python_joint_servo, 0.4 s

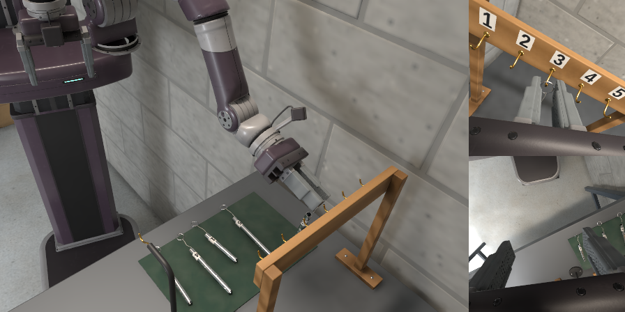R joints -48 4 12 110 0 55 48, 282 53 378, 0 0 -100, 0 100 0, 94. L joints 22 51 12 90 1 -43 -164, 662 431 268, 87 36 -33, 45 -85 27, 19. Torso joints 859. Base. Camera 1062 65 810, -68 33 -66, 38 92 6
right.servo_j([-0.830, 0.061, 0.207, 1.918, -0.001, 0.956, 0.830])
right.gripper.move(0.094)
left.servo_j([0.378, 0.891, 0.209, 1.563, 0.015, -0.755, -2.864])
left.gripper.move(0.019)
torso.move(0.859)
base.move(0.000, 0.000, 0.000)

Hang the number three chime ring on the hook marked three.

left.servo_j([0.376, 0.949, 0.197, 1.499, 0.018, -0.737, -2.866])
left.gripper.move(0.015)
